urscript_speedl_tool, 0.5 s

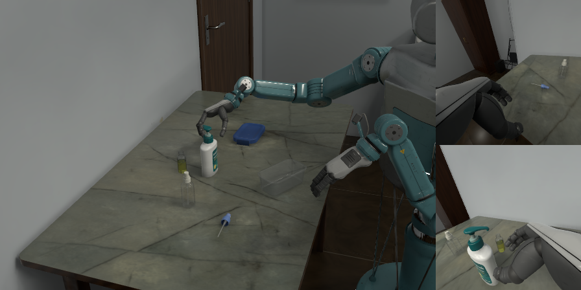R -50 754 1543, -8 64 -77, -99 0 10, 49, tips 15 15 124, 21 79 125, 4 79 125. L 250 692 1083, -30 88 37, 77 0 64, 50, tips 15 -15 124, 21 -79 125, 4 -80 125. Camera 866, -2 46 89, 100 4 0

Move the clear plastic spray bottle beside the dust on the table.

speedl(in_tool([-0.022, 0.146, 0.052, -0.17, 0.22, 0.13]), a=5) # right
rq_move(124) # right
set_thumb([0.000, 0.000, 0.000]) # right
set_index([0.000, 0.000, 0.000]) # right
set_middle([0.000, 0.000, 0.000]) # right
speedl(in_tool([0.000, 0.000, 0.000, 0.00, 0.00, 0.00]), a=5) # left
rq_move(122) # left
set_thumb([0.000, 0.000, 0.000]) # left
set_index([0.000, 0.000, 0.000]) # left
set_middle([0.000, 0.000, 0.000]) # left
